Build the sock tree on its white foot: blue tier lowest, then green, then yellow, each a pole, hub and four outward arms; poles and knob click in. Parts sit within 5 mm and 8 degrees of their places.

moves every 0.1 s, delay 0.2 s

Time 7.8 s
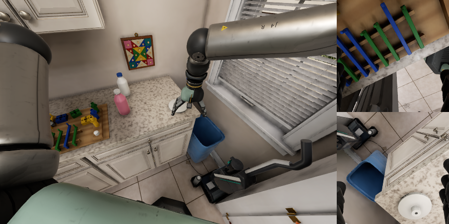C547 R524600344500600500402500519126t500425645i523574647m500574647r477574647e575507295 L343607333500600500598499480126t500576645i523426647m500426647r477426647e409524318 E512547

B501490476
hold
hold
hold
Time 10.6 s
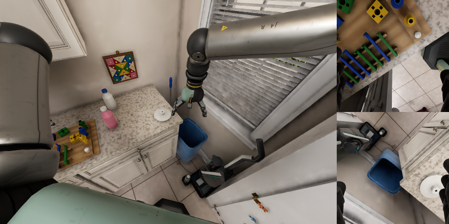C547 R524601344500600500402500519126t500425645i523574647m500574647r477574647e579508293 L344608334501600500598499480126t500576645i523426647m500426647r477426647e414524321 E512546

hold
hold
Li500499500r500499500
Li500493497r500493497
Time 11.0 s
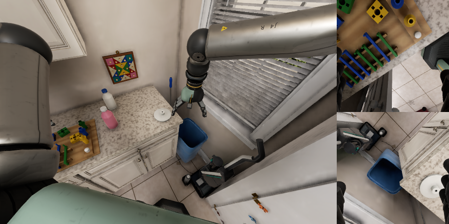C547 R524601344500600500402500519126t500425645i523574647m500574647r477574647e579508293 L344608334501600500598499481126t500576645i523426647m500426647r477426647e414524320 E512547

Li500486493r500486493
Li500482490r500482490
Li500479487r500479487
Li500485489r500485489
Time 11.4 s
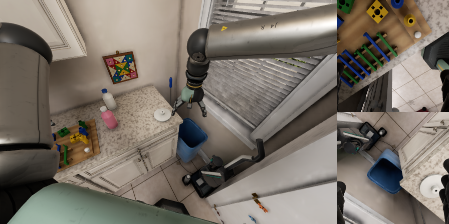C547 R524600344500600500402500519126t500425645i523574647m500574647r477574647e579508293 L344608334501600500598499480126t500576645i523417643m500426647r477417643e414524320 E512547

Li500489492r500489492
hold
hold
R505503495t500502500i500498500m500498500r500498500 L502491502497500503500t500497500m500503500e504493499
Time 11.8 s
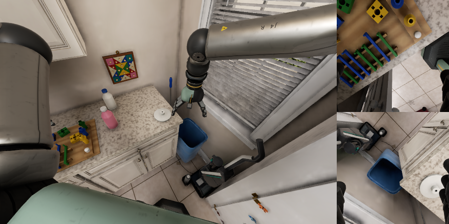C547 R524600344500600500402500519126t500425645i523574647m500574647r477574647e579508293 L344608334501600500598499481126t500576645i523399631m500426647r477399631e414524320 E512547

R510508489t500506500i500494500m500494500r500494500 L503483506492499505500t500494500m500506500e510489499
R519516481t500509500i500491500m500491500r500491500 L508477513486499509500t500491500m500509500e519488501
R526522474t500511500i500490500m500490500r500490500 L513475516481498513500t500489500m500510500e525498507
R530527469t500510500i500489500m500489500r500489500 L520473518475497520500t500490500m500511500e537515516
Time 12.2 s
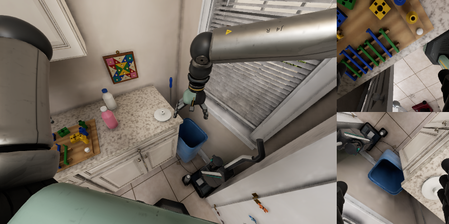C547 R527603341500600500402500519123t500428645i523569647m500569647r477569647e582508293 L344603335496600491598503481124t500572645i523397629m500431647r477397629e417521320 E512547

R531529468t500508500i500489500m500489500r500489500 L523477516471497526500t500492500m500511500e542527519
R532530466t500506499i500489499m500489499r500489499 L524482512469498531500t500494500m500511500
R503500497t500506499i500489499m500489499r500489499 L497503493508501493500t500494500m500511500
Rt500506500i500489500m500489500r500489500 Lt500494499m500511500
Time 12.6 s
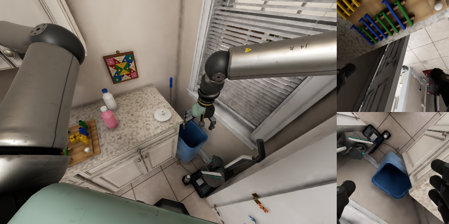C547 R535611332500600500402500520099t500439646i523556647m500556647r477556647e594512290 L351593342467583454594526480100t500561646i523397629m500444647r477397629e433525325 E512547

R502499494500500500500t500507499i500489500m500489500r500489500 Lt500493499m500511500
Rt500509499i500489500m500489500r500489500 Lt500492499m500511500
Rt500510500i500488500m500488500r500488500 Lt500492500m500512500
Rt500510500i500488500m500488500r500488500 Lt500491500m500512500
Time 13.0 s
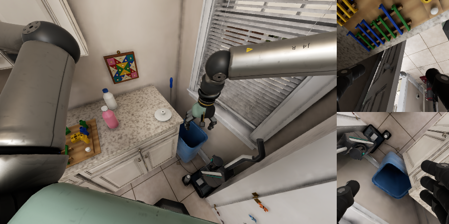C546 R536611332500600501402500519080t500446645i523544646m500544646r477544646e596512292 L349595341477591465597518481080t500554645i523397629m500456647r477397629e432524327 E512547

R501499498t500510500i500489500m500489500r500489500 Lt500491500m500512500
Rt500510500i500495500m500495500r500495500 L502496495t500491500m500505500
R502498496t500510500i500496500m500496500r500496500 Lt500491500m500505500
Rt500511500 Lt500490500m500504500
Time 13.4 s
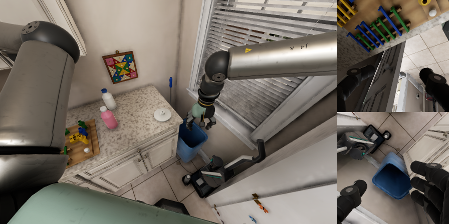C547 R536612331500600500402500519057t500456645i523531647m500531647r477531647e594512290 L349595341477591465597518481058t500545645i523397629m500470647r477397629e431524324 E512547

Rt500501500i500499500m500499500r500499500 Lt500489500
Rt500502500i500497500m500497500r500497500 Lt500488500
Rt500503500 Lt500496499i500501501m500507498r500501501
Rt500513498i500493499m500493499r500493499 Lt500487496i500505504m500522492r500505504
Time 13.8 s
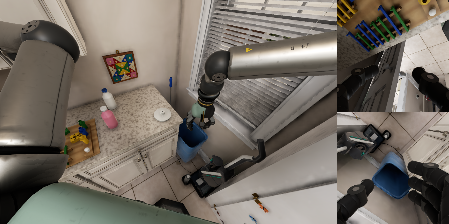C547 R536612331500600500402500519046t500464645i523528646m500528646r477528646e594512290 L349595341477591465597518481043t500535645i523397629m500474647r477397629e431523324 E512547

Rt500502500i500501500m500501500r500501500 Lt500498500i500500499m500499500r500500499
Rt500503500 Lt500498501i500499499r500499499 B495502494
B485507480
B472514462
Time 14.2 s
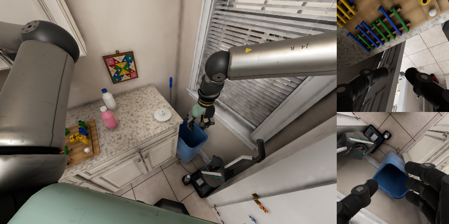C547 R536612331500600500402500519037t500470644i523525646m500525646r477525646e594512290 L349595341477591465597518481025t500526644i523400631m500484644r477400631e431523324 E512547

B462520447
L504494488 B455524439
B452525437
B454524439
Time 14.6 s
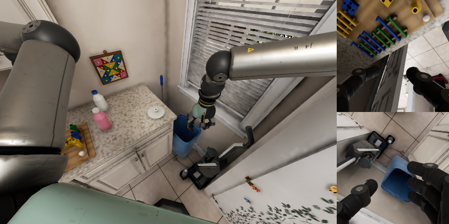C547 R535611330500600500402500519040t500470645i523527646m500528646r477528646e593511292 L349594339476591465597518481036t500528645i523397629m500475647r477397629e429523323 E512546

B461522446
B471517458
B482510474
hold
